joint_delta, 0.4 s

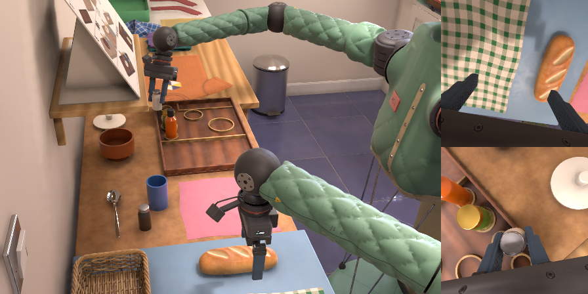R joints 82 64 -82 94 100 -70 -35, 841 -417 86, 19 37 -91, 89 -46 0, 33. L joints 89 72 -80 115 93 -98 44, 667 428 163, 0 0 -100, 0 -100 0, 110. Torso joints 573. Base. Camera 850 1158 915, -13 -83 -55, -99 14 2

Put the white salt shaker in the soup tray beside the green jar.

R489523487550491525522494 L500499500499500499500500 T499 B500500500
